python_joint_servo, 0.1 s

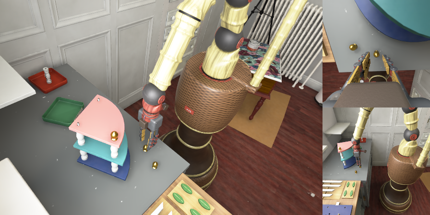R joints 0 18 42 95 1 25 -1, 531 6 831, 0 1 -100, 1 -100 -1, 42. Torso joints 248. Base. Camera 997 371 1628, -59 -41 -70, -67 73 14
arm.servo_j([-0.006, 0.312, 0.737, 1.654, 0.018, 0.434, -0.022])
arm.gripper.move(0.042)
torso.move(0.248)
base.move(0.000, 0.000, 0.000)

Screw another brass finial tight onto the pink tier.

arm.servo_j([-0.006, 0.323, 0.741, 1.648, 0.018, 0.426, -0.022])
